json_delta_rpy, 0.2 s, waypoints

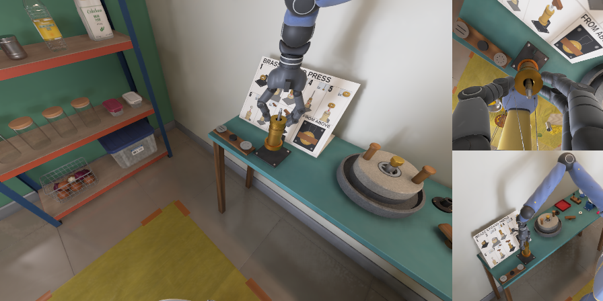R 718 -31 188, 1 -1 -100, 4 -100 1, 47, tips 0 -35 176, 15 34 178, -15 35 178. Camera 151 12 570, 68 18 -71, 24 -97 -1

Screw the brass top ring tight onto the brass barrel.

{"arm": {"position": {"x": 0.2, "y": -0.6, "z": -0.9}, "rotation": {"roll": 0.2, "pitch": 0.1, "yaw": -25.0}, "grip": 0.21, "thumb": {"thumb_x": 0.0, "thumb_y": 29.0, "thumb_z": -10.1}, "index": {"index_x": 0.0, "index_y": -23.3, "index_z": -7.2}, "middle": {"middle_x": 0.0, "middle_y": -22.9, "middle_z": -6.7}}}
